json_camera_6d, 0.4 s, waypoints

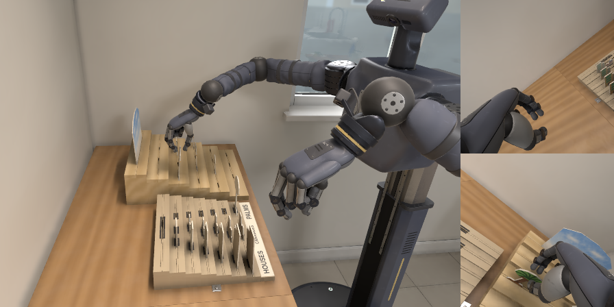R -172 -21 1212, -6 89 45, -99 1 -16, 18, tips 15 30 124, 24 63 126, 6 63 125, -10 40 66, -21 39 60. L 113 94 602, -6 89 45, 99 -2 15, 19, tips 15 -30 124, 24 -64 125, 7 -64 125, -10 -40 66, -21 -39 60. Base. Camera 1549, 6 -89 -45
{"right": {"position": [-0.172, -0.021, 1.212], "rotation": [0.150, 0.450, -0.880, -0.987, 0.014, -0.161], "gripper": 0.018, "thumb": [0.015, 0.030, 0.124], "index": [0.024, 0.063, 0.126], "middle": [0.006, 0.063, 0.125], "ring": [-0.010, 0.040, 0.066], "little": [-0.021, 0.039, 0.060]}, "left": {"position": [0.113, 0.094, 0.602], "rotation": [-0.145, -0.448, 0.882, 0.988, -0.015, 0.155], "gripper": 0.019, "thumb": [0.015, -0.030, 0.124], "index": [0.024, -0.064, 0.125], "middle": [0.007, -0.064, 0.125], "ring": [-0.010, -0.040, 0.066], "little": [-0.021, -0.039, 0.060]}, "base": [0.000, 0.000, 0.000]}

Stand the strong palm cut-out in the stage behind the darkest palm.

{"right": {"position": [-0.174, -0.008, 1.218], "rotation": [0.150, 0.450, -0.880, -0.987, 0.015, -0.161], "gripper": 0.002, "thumb": [0.015, 0.038, 0.124], "index": [0.024, 0.053, 0.126], "middle": [0.006, 0.055, 0.125], "ring": [-0.010, 0.040, 0.065], "little": [-0.021, 0.039, 0.059]}, "left": {"position": [0.113, 0.094, 0.601], "rotation": [-0.145, -0.449, 0.882, 0.988, -0.016, 0.154], "gripper": 0.019, "thumb": [0.015, -0.030, 0.124], "index": [0.024, -0.063, 0.125], "middle": [0.007, -0.064, 0.125], "ring": [-0.010, -0.040, 0.066], "little": [-0.022, -0.039, 0.059]}, "base": [0.000, 0.000, 0.000]}
